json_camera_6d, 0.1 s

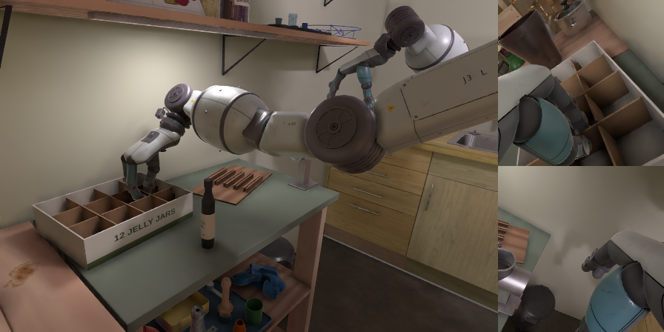R 318 -201 999, -5 94 34, -66 -29 69, 119, tips 21 -14 152, 30 130 154, 6 130 155. L -270 68 797, -10 95 28, 58 -17 80, 0, tips 21 -48 153, 30 -67 154, 5 -67 154. Base. Camera 408, 5 -94 -34
{"right": {"position": [0.318, -0.201, 0.999], "rotation": [-0.747, 0.188, -0.638, -0.663, -0.289, 0.691], "gripper": 0.119, "thumb": [0.021, -0.014, 0.152], "index": [0.030, 0.130, 0.154], "middle": [0.006, 0.130, 0.155]}, "left": {"position": [-0.270, 0.068, 0.797], "rotation": [-0.809, -0.240, 0.537, 0.580, -0.175, 0.796], "gripper": 0.000, "thumb": [0.021, -0.048, 0.153], "index": [0.030, -0.067, 0.154], "middle": [0.005, -0.067, 0.154]}, "base": [0.000, 0.000, 0.000]}

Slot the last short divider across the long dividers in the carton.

{"right": {"position": [0.317, -0.201, 0.999], "rotation": [-0.747, 0.188, -0.638, -0.663, -0.288, 0.691], "gripper": 0.119, "thumb": [0.021, -0.014, 0.152], "index": [0.030, 0.130, 0.154], "middle": [0.006, 0.130, 0.155]}, "left": {"position": [-0.270, 0.069, 0.797], "rotation": [-0.809, -0.238, 0.537, 0.580, -0.175, 0.796], "gripper": 0.000, "thumb": [0.022, -0.048, 0.153], "index": [0.030, -0.067, 0.155], "middle": [0.005, -0.068, 0.154]}, "base": [0.000, 0.000, 0.000]}
